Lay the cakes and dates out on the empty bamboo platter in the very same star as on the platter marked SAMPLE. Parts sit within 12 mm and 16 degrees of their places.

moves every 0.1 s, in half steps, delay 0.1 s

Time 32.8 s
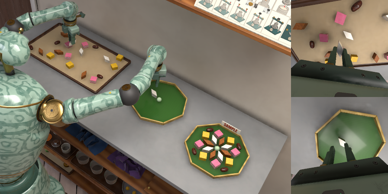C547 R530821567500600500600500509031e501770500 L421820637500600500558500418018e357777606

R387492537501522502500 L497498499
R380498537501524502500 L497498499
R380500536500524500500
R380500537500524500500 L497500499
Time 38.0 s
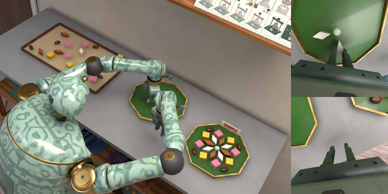C547 R539819491500600500558500419031e541765418 L531833546500600500514500401018e460784553

L498516499
L498508499500500500510
hold
hold
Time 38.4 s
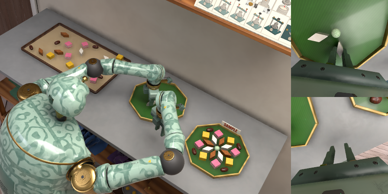C547 R539819491500600500558500419031e541765418 L531836546500600500514500401019e460786554

hold
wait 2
L500478500
L499454502
R496498502 L495438504
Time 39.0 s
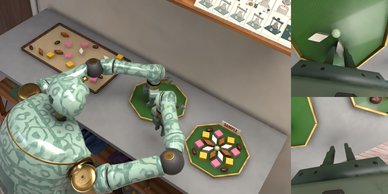C547 R539819491500600500558500419031e541765418 L531833547500600500514500401028e460783553

R491498508 L488434513500502500503
R479498525 L471450539500506500500
R467498541 L453470567500508500500
R458498553 L439486589500510500500
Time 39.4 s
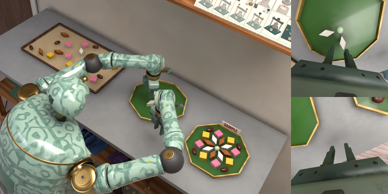C547 R537819493500600500558500419031e541765421 L528822550500600500511500401031e457778555

R452498559 L431496600500512500500
R450498560 L427500602499512502500
R450500560 L427498602499512502500
R450498560 L428498604500512500500
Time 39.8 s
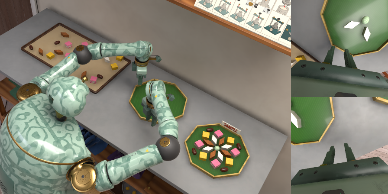C547 R526819507500600499558500419031e537765437 L512821574500600500502500400031e440780572

R449498562 L428500604502512501500
R452498562 L429498602500512503500
R452500562 L428498604499512502500
R450498560 L428498601500512500500
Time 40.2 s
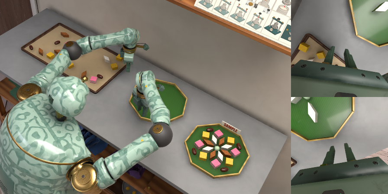C547 R517819519500600499558500419031e532765448 L499821594500600500494500400031e430782578

R452498559 L430500598500510500500
R459498549 L441498583502510501500
R471498536 L458498561502508501500
R485498516 L477498531
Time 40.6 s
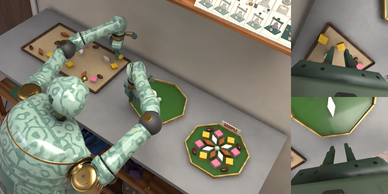C547 R507819532500600499558500419031e523766461 L484821616500600499485499401031e423784581

R495498504
hold
L501498498
hold
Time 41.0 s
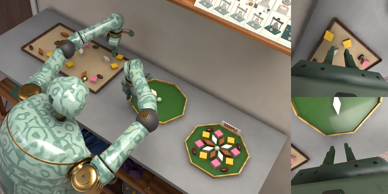C547 R505819534500600500558500419031e520766463 L481821620500600500484500401031e423784581

hold
hold
R500500497
R501500496 L501496498
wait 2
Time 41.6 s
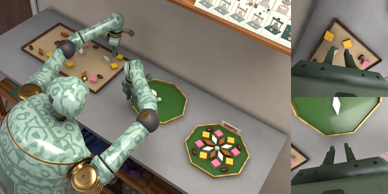C547 R505819534500600500558500419031e521766463 L482821620500600500484500401031e423783581

hold
R498498499
B499505502
B498515505
B497525510
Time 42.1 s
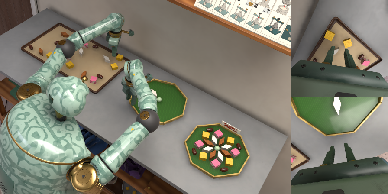C547 R504819535499600500559500419031e520766463 L480820621499600500484500401031e423783582

B496534514
L497500500 B495543516
B495550519
B494553521
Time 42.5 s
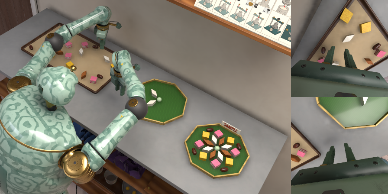C547 R488819551500600500562500422031e509766478 L461820636500600500488500401031e407783593

B493555521
B493556521
B494554521
B494550520
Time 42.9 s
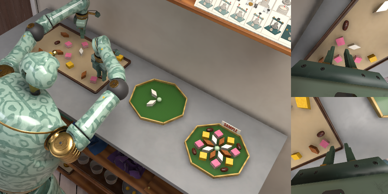C547 R463819574500600500567500426031e490766502 L430821657500600500495500400031e380783610

B495544517
B496536514
B497526510
B498516506
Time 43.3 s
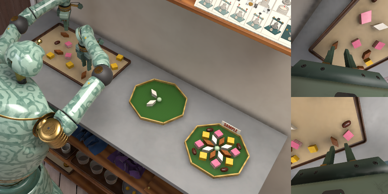C547 R444819590500600500571500429031e473766521 L407821671500600500500500400031e358783623

hold
hold
R497532500 L499530504500498500500
R491562505 L494560511
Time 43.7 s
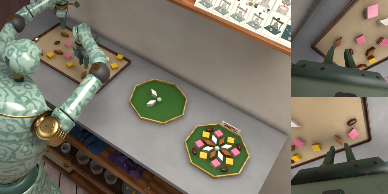C547 R442819592500600500571500430031e469766525 L404821673500600500501500400031e353783625

R490560507 L494560514500498500500
R494536503 L498536507
R497516497 L497514500
R499504499
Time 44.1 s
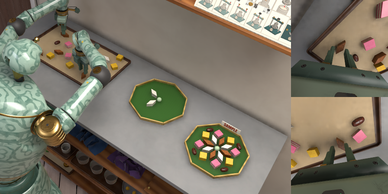C547 R440831593500600500571500430031e470772527 L403832675500600500502500400031e353789626

L500500500500498500500
hold
hold
hold
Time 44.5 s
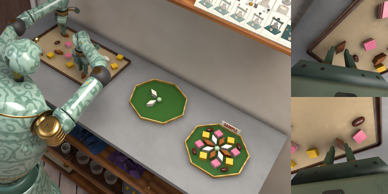C547 R440831593500600500571500430031e470773527 L404832675500600500503500400031e353790626

hold
L499498499
R497498500 L496498501
hold
L497498500
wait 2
R504502496501502499500 L506502494
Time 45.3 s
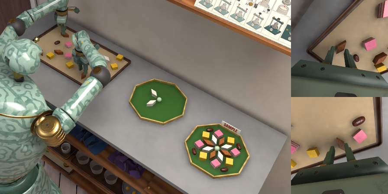C547 R440831593500600500571500430031e470773527 L403832676500600500503500400031e353790626

R509506495 L513506490
R506514494 L510514493
R501520496 L503520497
R499520499 L499520499
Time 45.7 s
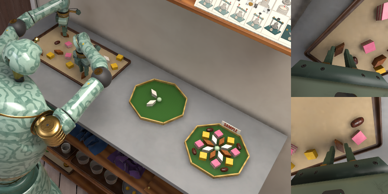C547 R441833592500600500570500429031e471774526 L405835675500600500503500400031e353791625

R500514500 L499512499
R499506499 L499506499
hold
hold
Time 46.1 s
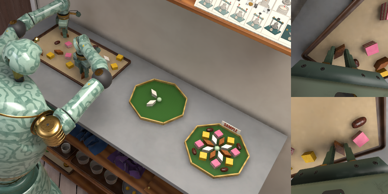C547 R441836593500600500571500429031e471776526 L405838675500600500503500400031e353792626

R500498500500500500497 L500498500500500500497
R500500500
R499500499500500500497 L499498499501500499497
hold
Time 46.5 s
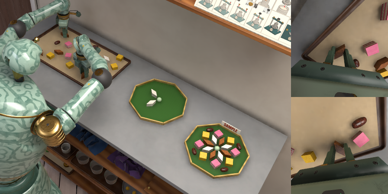C547 R441836593500600500571500429025e471776526 L405838675500600500502500400025e353792625

R499498499500500500497 L499498499500500500497
hold
R501500499500500500497 L501498499500500500497
hold
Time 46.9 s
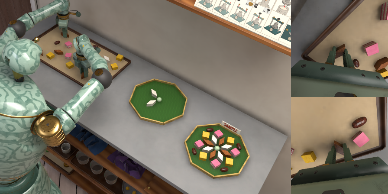C547 R441836593500600500571500429022e471776526 L405838675500600500503500400021e353793626

R499498499 L499500499
hold
R499498499500500500497 L499498499500500500497
hold
hold
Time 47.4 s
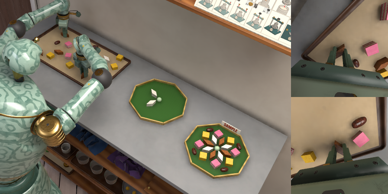C547 R441836593500600500571500429019e471776526 L405838675500600500503500400019e353793626

R499478499 L499478499
R500454500 L499454499500502500500
R503438500500504500497 L501436496500504500497
R508434500500512500500 L506434489500510500500
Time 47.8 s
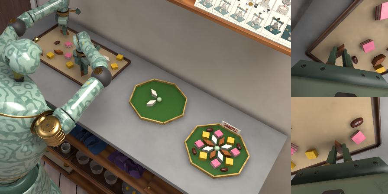C547 R441828593500600500570500428018e470771526 L405830674500600500501500400018e354789625

R524444502500530500500 L519444471500530500500
R541460502500550500500 L532460453500552500500
R554478504500564500500 L542478437500566500500
R559492504499574499500 L548492429500574500500
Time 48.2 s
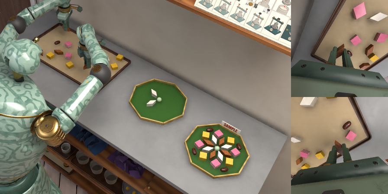C547 R448819593500600500548500412018e470767524 L410821667500600500474500403018e354785625

R562498504499578499500 L548500426499578501500
R564500505500576500500 L548500426499580501500
R564500505500576500500 L550498425499580501500
R561498505501578499500 L550500425497578500500
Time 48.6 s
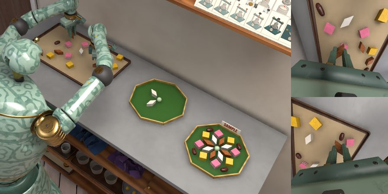C547 R462819595500600500491500400018e473768523 L421821651500600501424500435018e357788625

R561498505500578497500 L548500426499578499500e528502492
R561500505499574499500 L547498427500576500500e530498491
R549500505500560500500 L539498440500562500500e530498491
R537500504501546499500 L529498455499546501500e523496492
